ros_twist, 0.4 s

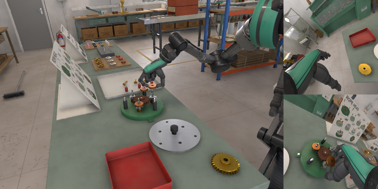R 375 -504 96, 1 0 -100, 65 -76 0, 20, tips 17 23 107, 17 71 107, 6 46 62, -10 42 56, -22 42 51. L 461 1 263, 0 0 -100, -100 0 0, 96, tips 15 12 123, 21 -106 124, 4 -106 125, -13 -107 122, -28 -104 102. Camera 891 87 468, -54 -71 -46, -77 63 -6

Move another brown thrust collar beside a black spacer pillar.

right_twist: {linear: {x: 0.036, y: 0.065, z: -0.002}, angular: {x: -0.01, y: 0.01, z: 0.54}}
right_gripper: {position: 0.005}
right_thumb: {thumb_x: 0.000, thumb_y: 0.000, thumb_z: 0.000}
right_index: {index_x: 0.000, index_y: 0.000, index_z: 0.000}
right_middle: {middle_x: 0.000, middle_y: 0.000, middle_z: 0.000}
right_ring: {ring_x: 0.000, ring_y: 0.000, ring_z: 0.000}
right_little: {little_x: 0.000, little_y: 0.000, little_z: 0.000}
left_twist: {linear: {x: 0.000, y: 0.000, z: 0.000}, angular: {x: 0.00, y: 0.00, z: 0.00}}
left_gripper: {position: 0.096}
left_thumb: {thumb_x: 0.000, thumb_y: 0.000, thumb_z: 0.000}
left_index: {index_x: 0.000, index_y: 0.000, index_z: 0.000}
left_middle: {middle_x: 0.000, middle_y: 0.000, middle_z: 0.000}
left_ring: {ring_x: 0.000, ring_y: 0.000, ring_z: 0.000}
left_little: {little_x: 0.000, little_y: 0.000, little_z: 0.000}
